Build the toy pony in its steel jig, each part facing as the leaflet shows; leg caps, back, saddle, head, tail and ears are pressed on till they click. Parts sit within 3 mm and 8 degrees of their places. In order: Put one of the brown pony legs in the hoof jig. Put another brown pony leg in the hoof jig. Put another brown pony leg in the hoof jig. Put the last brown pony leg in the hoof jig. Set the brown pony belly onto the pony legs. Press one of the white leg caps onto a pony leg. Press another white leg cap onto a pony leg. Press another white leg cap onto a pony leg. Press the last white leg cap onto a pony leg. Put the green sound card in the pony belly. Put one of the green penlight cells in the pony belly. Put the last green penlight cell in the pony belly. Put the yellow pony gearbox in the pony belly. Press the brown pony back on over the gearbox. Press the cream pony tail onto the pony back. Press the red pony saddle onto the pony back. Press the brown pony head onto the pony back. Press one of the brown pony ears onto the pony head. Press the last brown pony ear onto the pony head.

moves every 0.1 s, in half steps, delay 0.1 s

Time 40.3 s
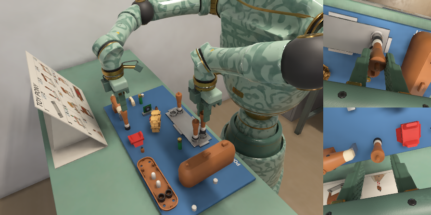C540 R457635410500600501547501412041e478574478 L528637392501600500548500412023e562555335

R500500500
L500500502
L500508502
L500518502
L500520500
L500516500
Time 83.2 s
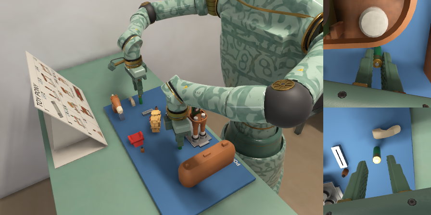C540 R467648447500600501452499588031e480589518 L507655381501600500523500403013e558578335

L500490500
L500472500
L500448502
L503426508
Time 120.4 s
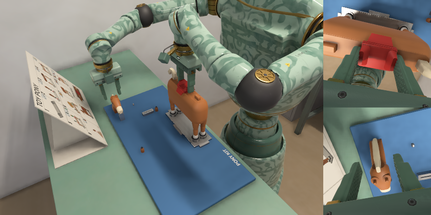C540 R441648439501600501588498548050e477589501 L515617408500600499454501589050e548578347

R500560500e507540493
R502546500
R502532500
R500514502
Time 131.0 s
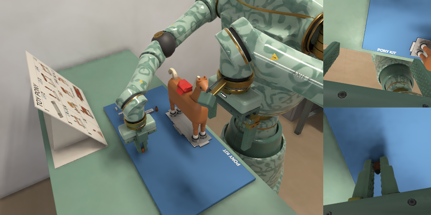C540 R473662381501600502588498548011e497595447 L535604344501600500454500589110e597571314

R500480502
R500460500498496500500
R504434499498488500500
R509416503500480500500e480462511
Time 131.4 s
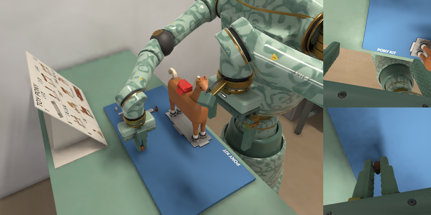C540 R473657381500600501587499550011e494592449 L535604344501600500454500589110e597571314

R517404503502476500500
R525400504502474500500
R535400506500472500500
R544402507500472498500
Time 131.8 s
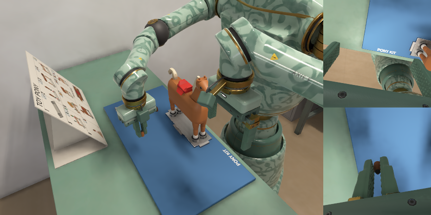C540 R477637381499600501577500564011e490581452 L535604344501600501453500589110e597571314

R554408509502472498500
R562412508502472498500
R569418511500472500500
R573420512500472500500
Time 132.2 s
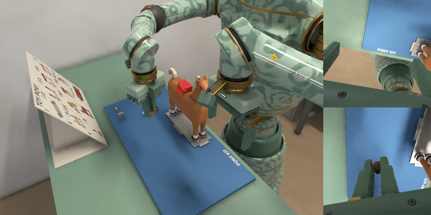C540 R488618382500600501563499578011e488570454 L535604344501600501453500589110e597571314

R577426512500474498500
R583428511502474498500
R585430512502472498500
R583434513502472500500
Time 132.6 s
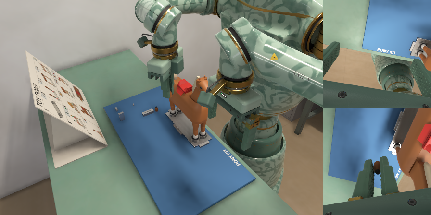C540 R504603385500600501547500588011e490560454 L535604344501600500453500589110e597571314

R577442512500474500500e518470485
R569452511500478498500e516476487
R550472508500486498500e511488490
R533490505e507494493
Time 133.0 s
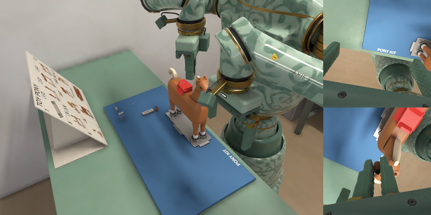C540 R519591387500600500531500595011e493555452 L535604344501600500453500589110e597571314

R517500503500498500500
R504500501500498500500
hold
hold
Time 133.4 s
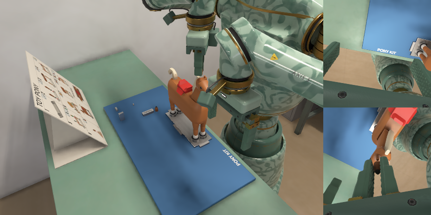C540 R522591387500600501529500596011e494554451 L535604344500600500454500589110e597571314

hold
hold
R500508502
R498516502
R498518502
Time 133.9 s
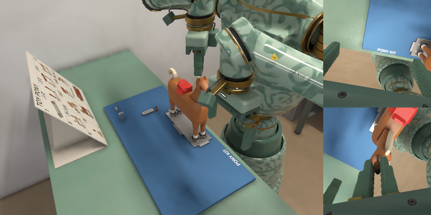C540 R521593387500600501529499596011e493556451 L535604344500600500454500589110e597571314

R498516500
R500514500
R502512500
R502508502
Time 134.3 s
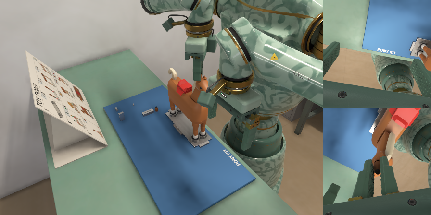C540 R521596387500600501529499596011e492558451 L535604344500600500453500589110e597571314

hold
hold
hold
R500502500
R500500500500500498514
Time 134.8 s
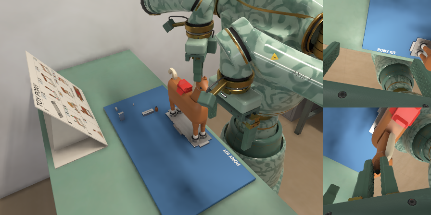C540 R521596387500600501529499596011e492558451 L535604344501600500453500589110e597571314

R502500500500500498507
hold
R502498502
R500494502
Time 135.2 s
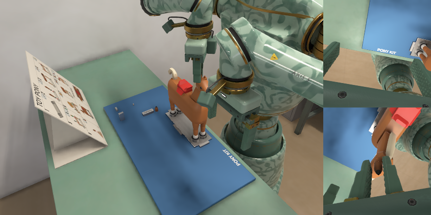C540 R521596387501600500529499596018e492558451 L535604344501600500454500589110e597571314

R500480502
R498466502
R492466511500498500500
R482478525500494500500
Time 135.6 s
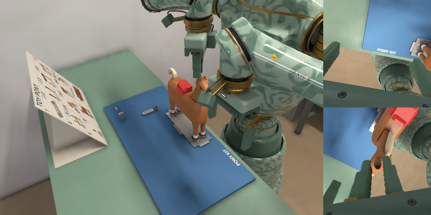C540 R521592388501600500529499596018e493556452 L535604344500600500454500589110e597571314

R468506542500490500500
R456532554500486500500
R452552563500484500500
R448558567500484500510
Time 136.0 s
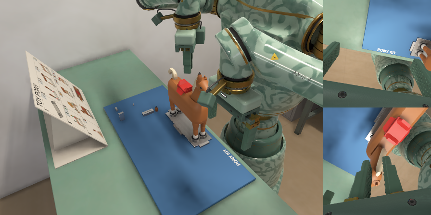C540 R512596398501600500519500598018e485558464 L535604344500600501454500589110e597571314

R448562567502484500500
R448564567502482500500e468548576
R448564567500482500500
R448564567500482500500
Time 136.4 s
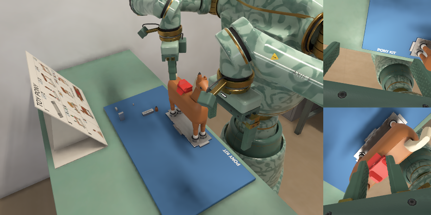C540 R501610413501600500507500600028e478568480 L535604344500600501453500589110e597571314

R448564567502484502500
R450564567502484502500
R454570562500482500500
R458578555500482500500
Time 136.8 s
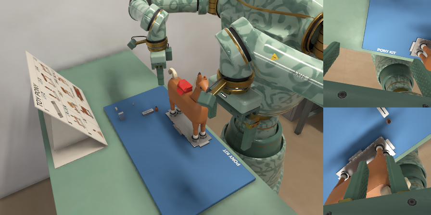C540 R490624426501600501494499600028e476575497 L535604344500600501453500589110e597571314

R469588544500482500500
R479594530500484500500
R490594516500484502500
R497586507500486502500
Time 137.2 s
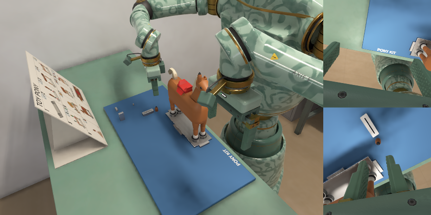C540 R486644433501600501482499598028e477585504 L535604344500600500453500589110e597571314

R500566502500490500500
R500542500
R502520500
R502506500
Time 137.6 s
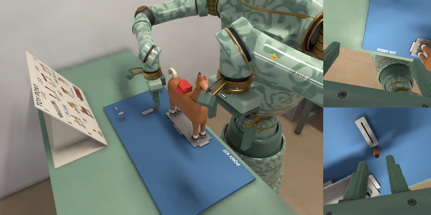C540 R486654434502600502477499597028e478590504 L535604344501600500454500589110e597571314

hold
hold
R500516500498498502500
R500534502
R500538502
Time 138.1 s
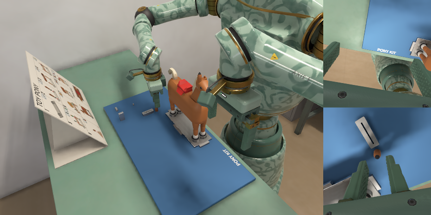C540 R486656434501600501476499597028e478592504 L535604344500600500454500589110e597571314

R500532500
R502518500
hold
hold
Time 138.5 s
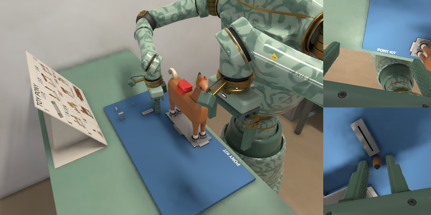C540 R486662434500600501476499597028e479594504 L535604344501600500454500589110e597571314

R500498502500500500472
hold
R500500500
hold
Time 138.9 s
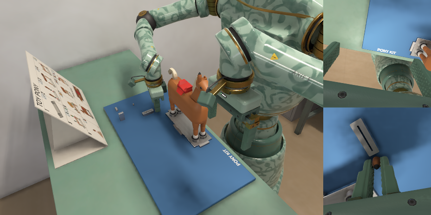C540 R486662434501600501476499597011e479594504 L535604344501600500454500589110e597571314

R500496500
R500480502
R500456502
R502428500
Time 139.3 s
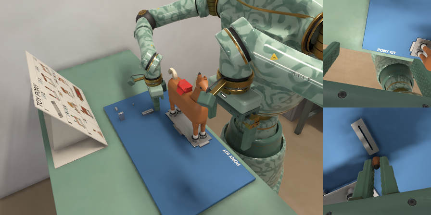C540 R486658434500600501476500597011e478592505 L535604344501600500454500589110e597571314

R504406497
R505394495
R507390493
R512388488
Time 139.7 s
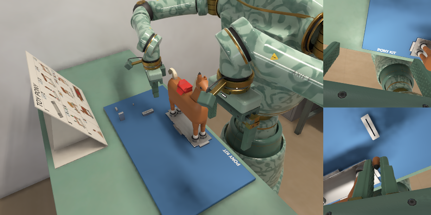C540 R486637433500600500476500597011e476581504 L535604344501600500453500589110e597571314

R517390483
R524392476
R529396469500498500500
R538402461500486500500
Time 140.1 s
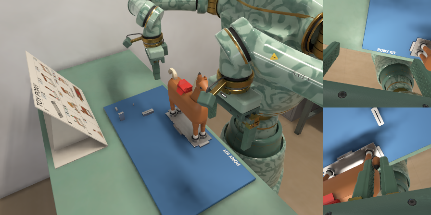C540 R491614428500600500476500597011e476568498 L535604344501600500454500589110e597571314

R547410452500476500500
R555422442500470500500
R562434435500468500500
R570448430500468500500
